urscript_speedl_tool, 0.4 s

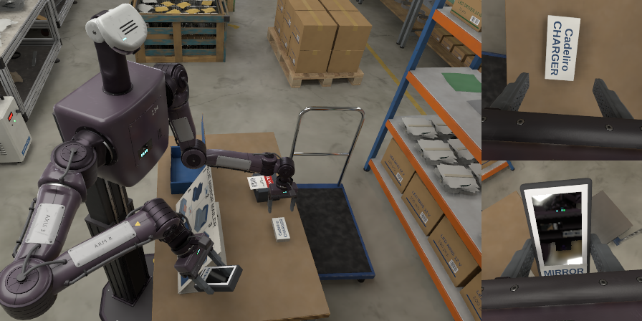R -11 917 485, 59 77 -24, -38 0 -93, 69. L 246 1185 948, 3 98 -21, -99 0 -14, 85. Base. Camera 1288, 5 69 72, 100 -6 0

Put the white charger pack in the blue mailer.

speedl(in_tool([0.000, 0.000, 0.001, 0.00, 0.00, 0.00]), a=5) # right
rq_move(115) # right
speedl(in_tool([0.033, -0.006, 0.154, 0.00, 0.00, 0.00]), a=5) # left
rq_move(58) # left
set_base([0.000, 0.000, 0.000])
